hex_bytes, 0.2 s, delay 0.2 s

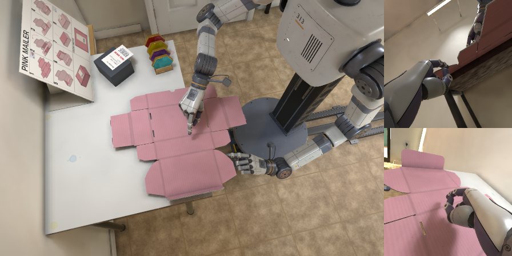R -6 928 435, 4 95 -32, -56 -24 -79, 0, tips 32 78 94, 29 104 123, 6 40 64, -10 38 59, -22 37 55. L 139 1032 295, -97 25 -3, 25 97 1, 0, tips 33 -78 95, 29 -110 121, 5 -40 64, -10 -37 59, -22 -38 54. Camera 1761, -2 92 40, 100 2 0

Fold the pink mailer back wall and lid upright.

6746737D28948FE92BFFF8008008008008008008008008008008008008008008007BC7A99228098027FDFFF800800800800800800800800800800800800800800800
